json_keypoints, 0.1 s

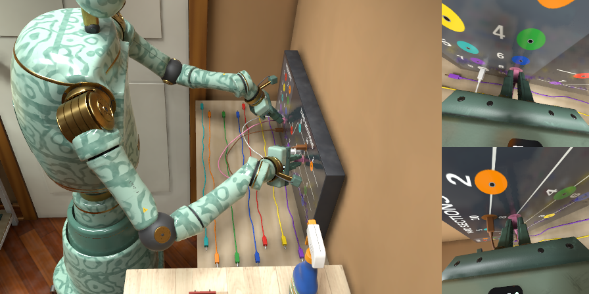R 624 -144 171, 75 57 -35, -4 -49 -87, 11. L 642 144 108, 71 -3 -70, -5 -100 -1, 11. Base. Camera 256 -1037 1026, 11 74 -66, 99 -12 4
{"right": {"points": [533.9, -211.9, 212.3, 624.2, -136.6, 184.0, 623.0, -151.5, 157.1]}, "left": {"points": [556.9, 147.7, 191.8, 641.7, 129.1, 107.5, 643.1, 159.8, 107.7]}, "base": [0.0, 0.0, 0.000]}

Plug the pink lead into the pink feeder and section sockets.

{"right": {"points": [534.2, -211.3, 211.7, 624.4, -138.7, 178.6, 623.6, -148.4, 161.1]}, "left": {"points": [557.4, 147.7, 192.0, 641.7, 134.6, 107.0, 642.6, 154.5, 107.2]}, "base": [-0.2, 0.0, 0.000]}
